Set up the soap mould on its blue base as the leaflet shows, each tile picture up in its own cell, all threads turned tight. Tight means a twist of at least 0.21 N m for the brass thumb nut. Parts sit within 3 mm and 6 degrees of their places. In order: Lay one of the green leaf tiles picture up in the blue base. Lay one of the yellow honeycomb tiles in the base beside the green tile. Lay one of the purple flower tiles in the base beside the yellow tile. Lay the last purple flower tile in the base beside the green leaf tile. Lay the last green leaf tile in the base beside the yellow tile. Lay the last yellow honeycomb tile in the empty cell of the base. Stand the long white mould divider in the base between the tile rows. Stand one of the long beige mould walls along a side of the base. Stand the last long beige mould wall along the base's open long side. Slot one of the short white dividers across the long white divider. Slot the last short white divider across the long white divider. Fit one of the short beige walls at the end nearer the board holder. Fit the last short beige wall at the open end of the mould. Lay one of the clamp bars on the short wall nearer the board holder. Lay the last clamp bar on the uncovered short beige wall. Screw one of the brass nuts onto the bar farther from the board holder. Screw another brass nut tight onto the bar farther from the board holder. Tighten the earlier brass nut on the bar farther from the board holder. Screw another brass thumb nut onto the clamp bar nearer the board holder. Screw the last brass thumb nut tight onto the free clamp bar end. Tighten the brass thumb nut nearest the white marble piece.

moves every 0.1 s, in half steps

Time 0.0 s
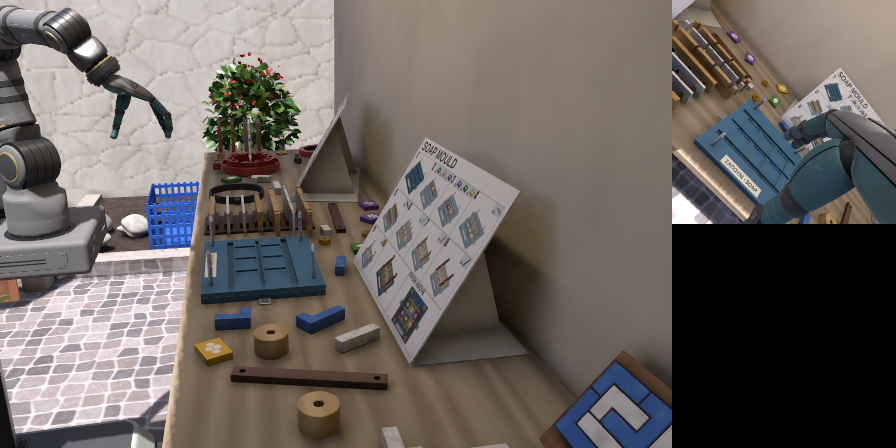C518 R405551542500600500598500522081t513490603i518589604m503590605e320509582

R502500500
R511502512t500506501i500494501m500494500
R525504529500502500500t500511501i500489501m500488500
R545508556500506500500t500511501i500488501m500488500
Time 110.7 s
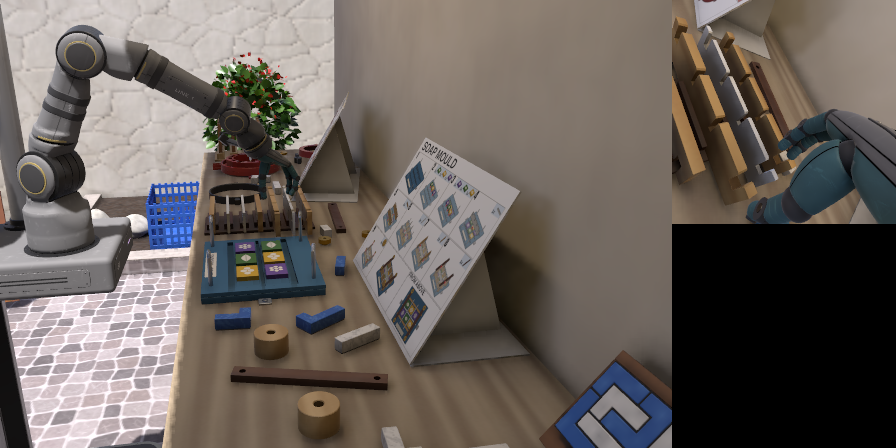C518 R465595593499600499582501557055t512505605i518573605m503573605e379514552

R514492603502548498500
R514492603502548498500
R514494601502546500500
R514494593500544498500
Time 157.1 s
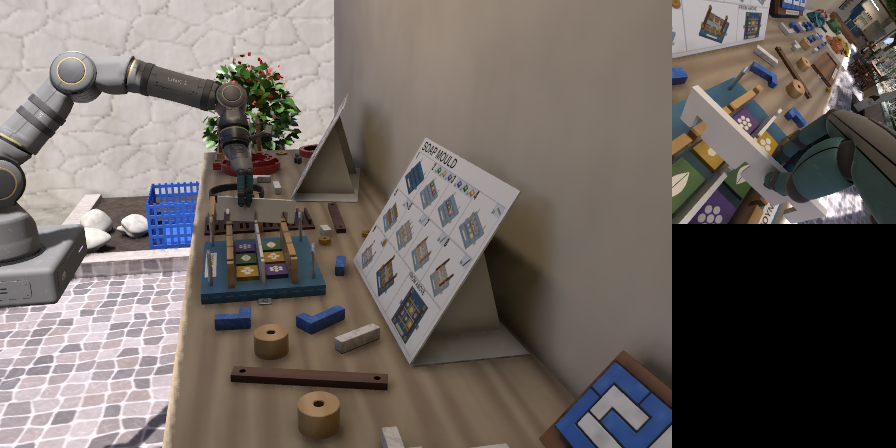C518 R453588548500600500521500402001t512532604i517547605m503546604e368528567

hold
hold
hold
hold
R500502498499498496500
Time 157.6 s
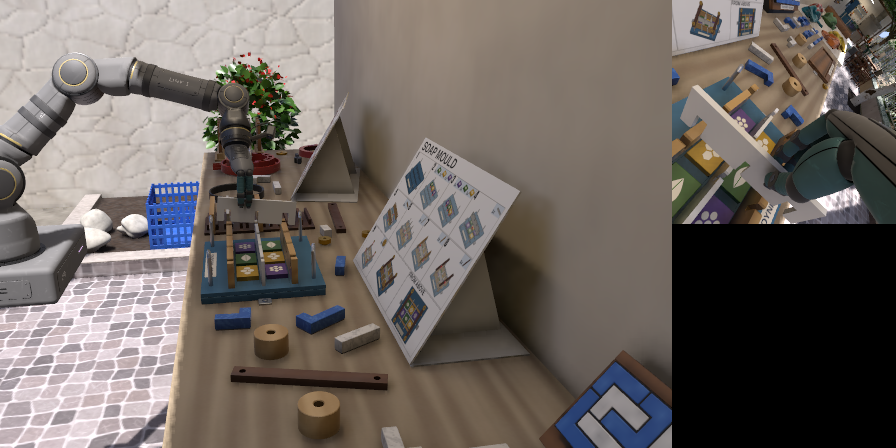C518 R453588547500600500518500402001t512532604i517547605m503546604e369528567

R498508498501498494500
R498512498500496492500
R498514498502496491500
R498514500500494492500
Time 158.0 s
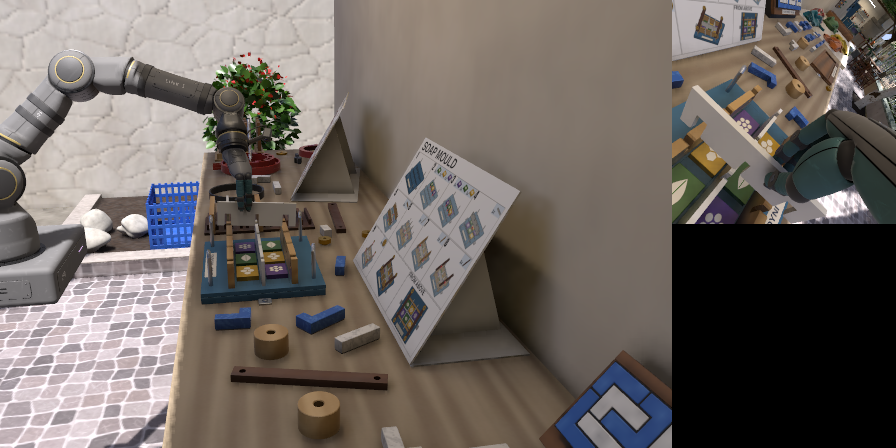C518 R453590547505600500520499402001t512532604i517547605m503546604e367527568

R498514500502494491500
R496514501500494492500
R498514498501496494500
R498512498501498496500
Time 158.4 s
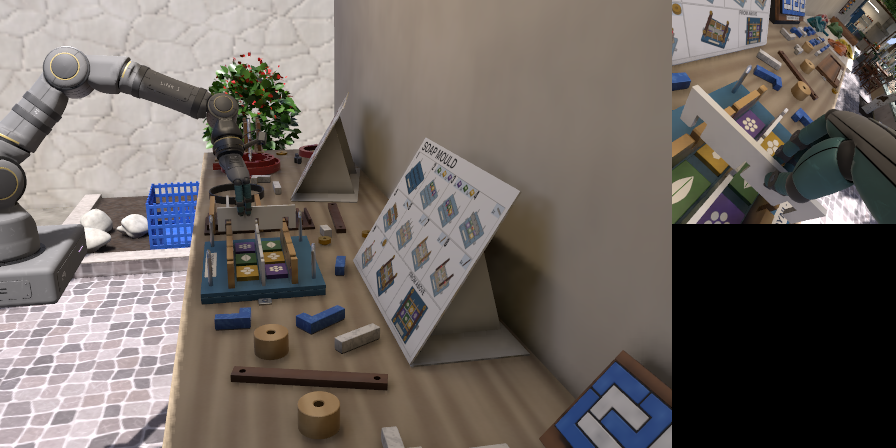C518 R453592548509600501524499403001t512532604i517547605m503546604e364525568

R500512498
R500512498
R500512500
R500512500
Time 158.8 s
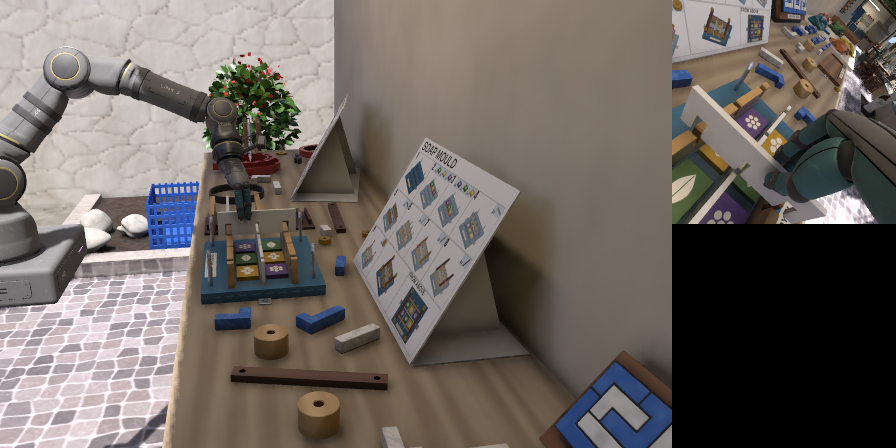C518 R453595548510600501524499403001t512532604i517547605m503546604e364525568

R500512500
R500512498
R502512498
R502512498
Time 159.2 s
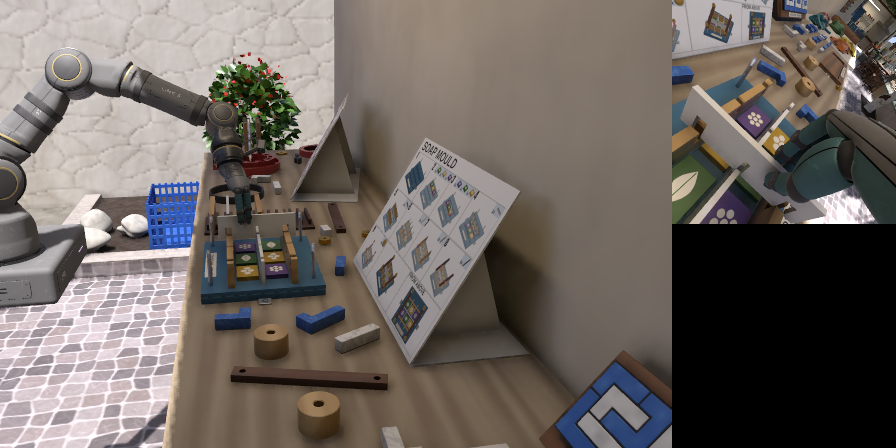C518 R453597547510600501524499403001t512532604i517547605m503546604e365526569

R502512500
R500512500
R500510498
R500506498
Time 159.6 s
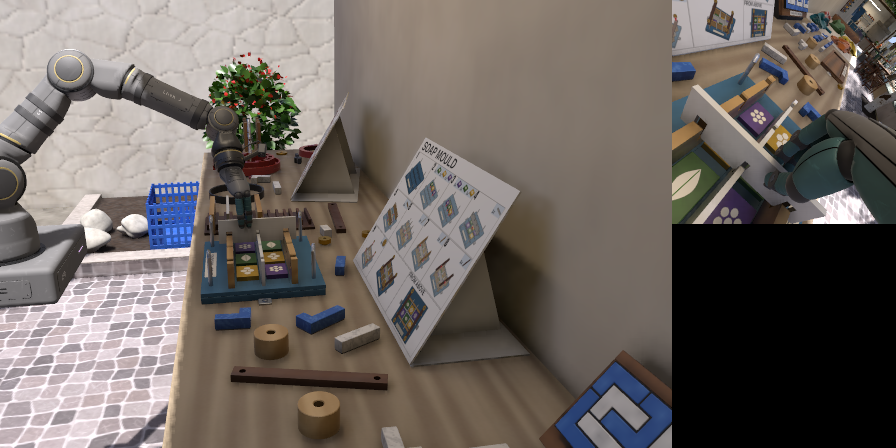C518 R453599548510600501524499403001t512532604i517547605m503546604e365527569

hold
hold
hold
R500504498
R500508498500498498500
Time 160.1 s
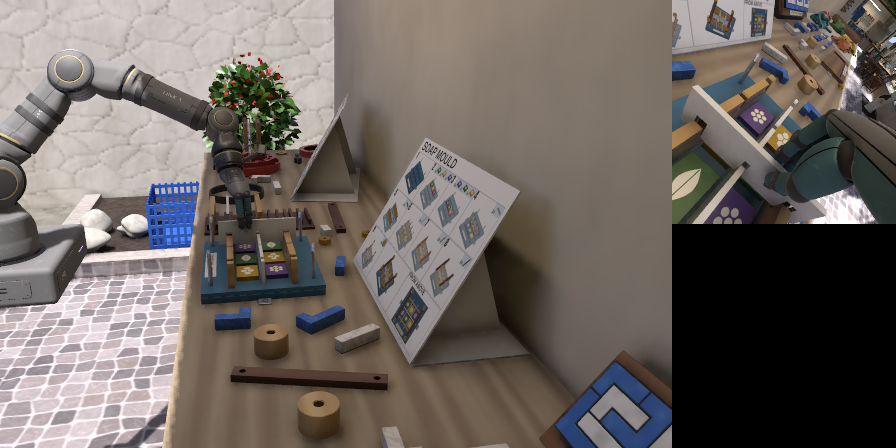C518 R453599547510600501524499403001t512532604i517547605m503546604e366527569

R500510498
R502508500
R502508500500500500500
R502512500
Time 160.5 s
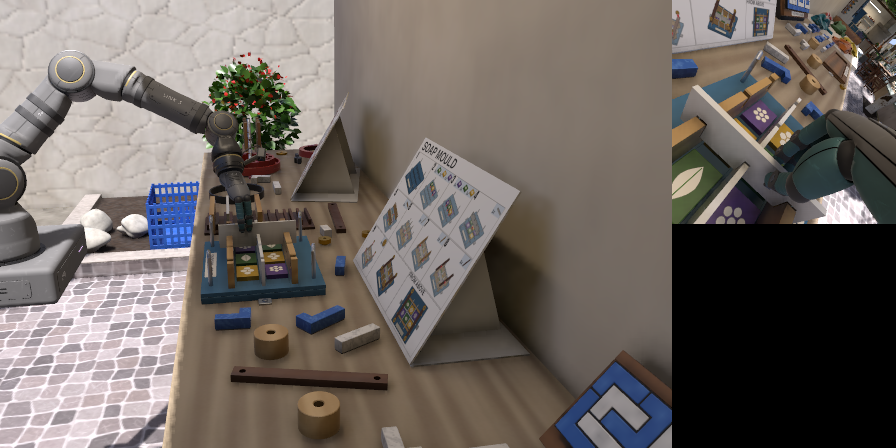C518 R453601547510599501524499403001t512532604i517547605m503546604e366527570

R500514498
R500514498
R500512498
R500512500
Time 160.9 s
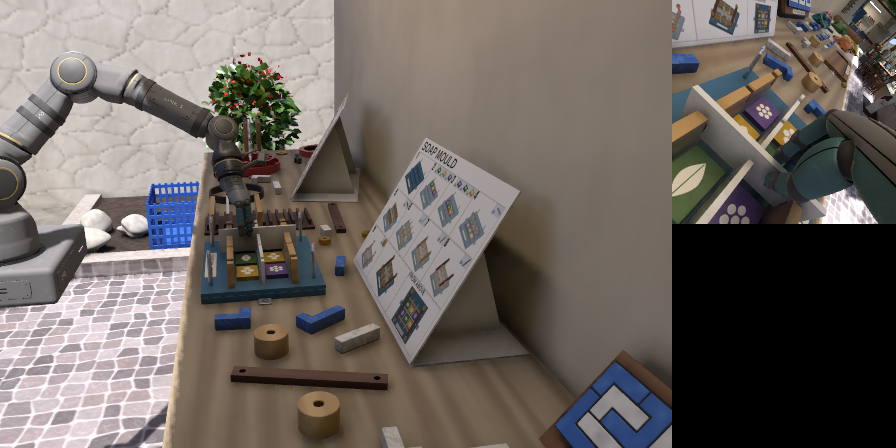C518 R453604547510599501524499403001t512532604i517547605m503546604e366528570

R500512500
R500514500
R500514498
R500512498
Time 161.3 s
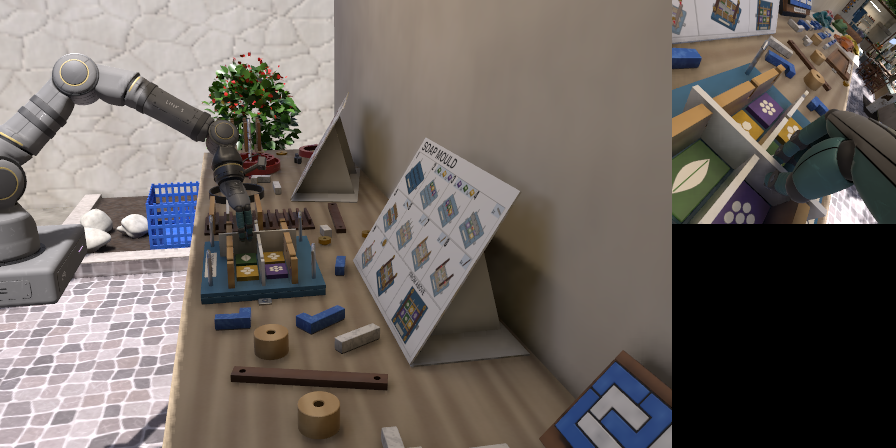C518 R453606548510599501524499403001t512532604i517547605m503546604e367529571

R502508498
hold
hold
R500502498
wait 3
R502502500500502502500
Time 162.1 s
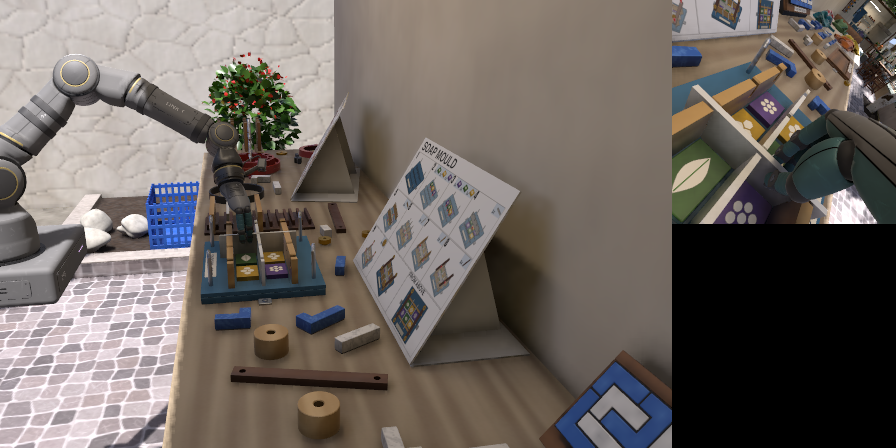C518 R453607547510599501524499403001t512532604i517547605m503546604e367529571

R502502500501502504500
R502502500501504504500
hold
R502504500500502502500
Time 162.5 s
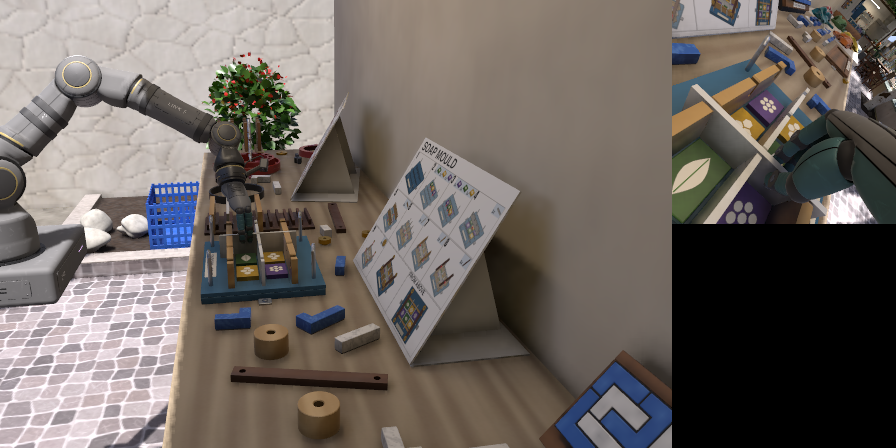C518 R453607547509600501522499403001t512532604i517547605m503546604e368530571

hold
hold
Rt499501500i500499500m500500501
hold
Rt500500499i500501500m500500499
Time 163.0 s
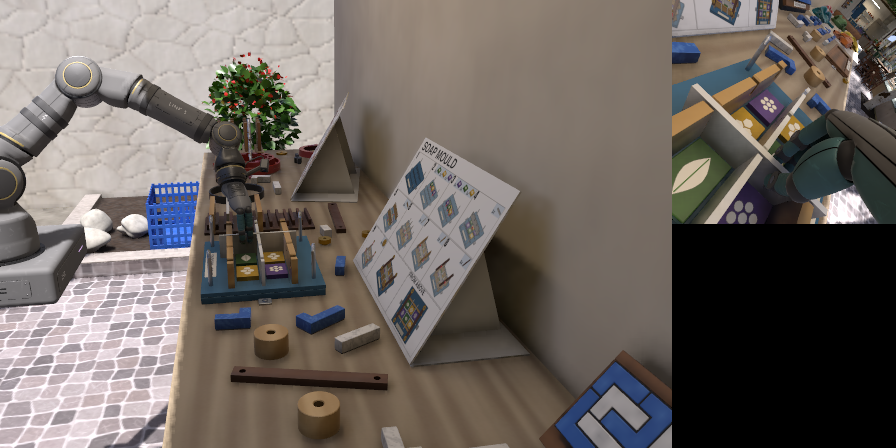C518 R453607547508600501522499403003t512531605i517547606m503547605e369530571

Rt500500499m500501499
Rt501499500i500502500
Rt500498500i500502500m500502500
Rt500496500i500504500m500503500
Rt500497500m500503500
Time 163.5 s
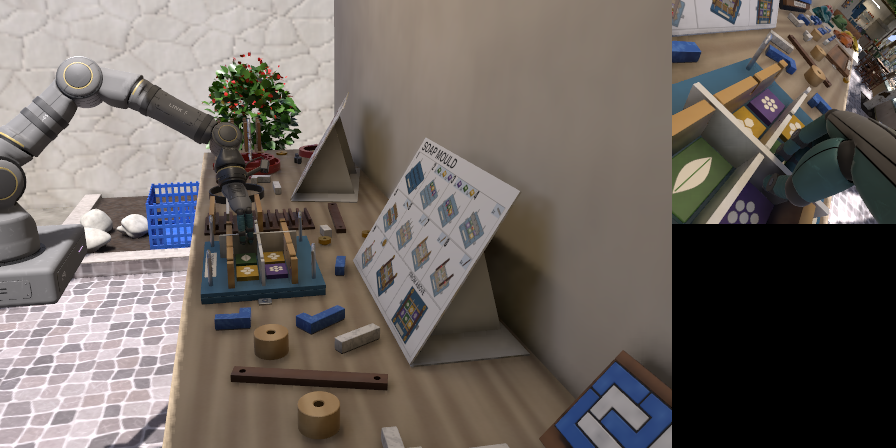C518 R453607548508600501522500403008t512529604i517550605m503549604e369530571

Rm500503501
Rt501499500
Rt501499500
R500482498
R500460498
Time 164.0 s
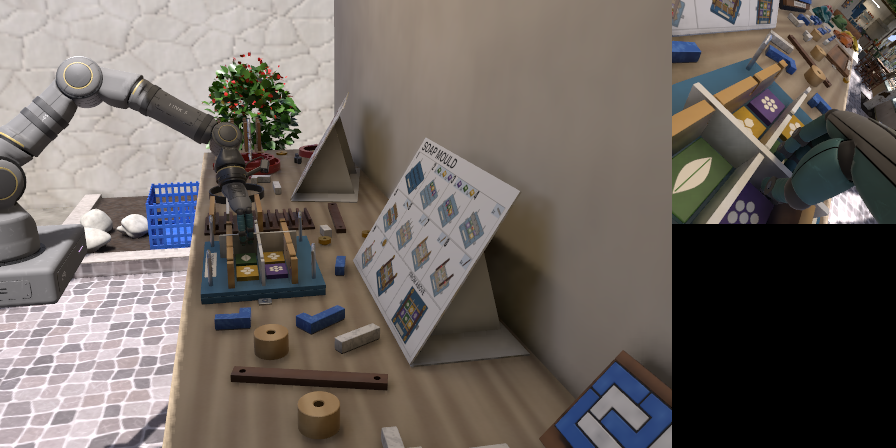C518 R453607548508600501522500403013t513527604i517552606m503552605e369530571

R497440507500494500500
R494436520500486502500
R490452537498474502500m501501501
R484474549497464503500
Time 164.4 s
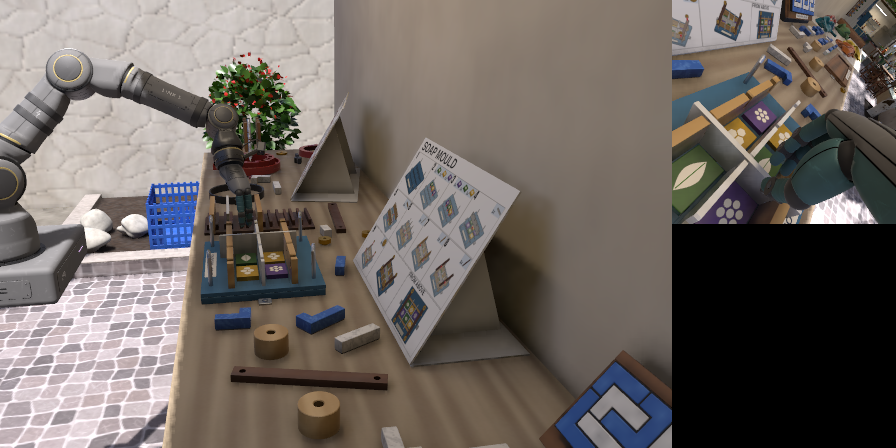C518 R452597550507600502529500404013t513527604i517552606m503552605e364526569

R482492557497456503500m500501500
R479498562497454503500
R479500562497454503500
R479500564498454500500
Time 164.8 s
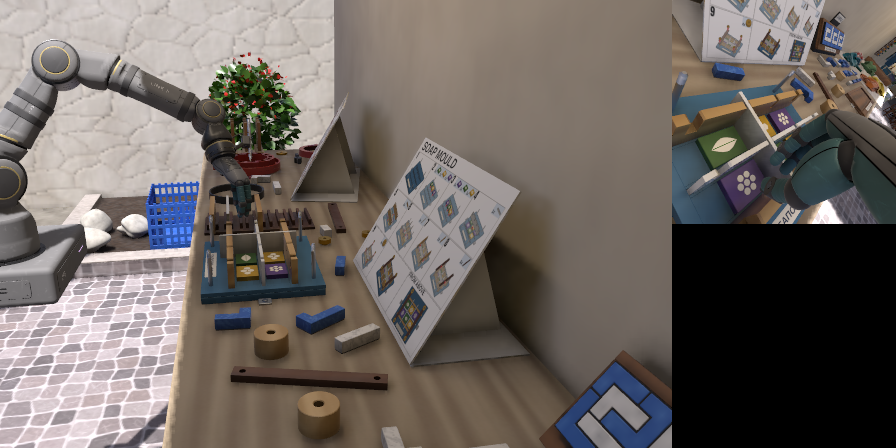C518 R449596561506600501553498415013t513527604i517552606m503553605e358521568

R481500563498454502500
R479500564498454502500
R479500562497454503500
R479500562498452502500
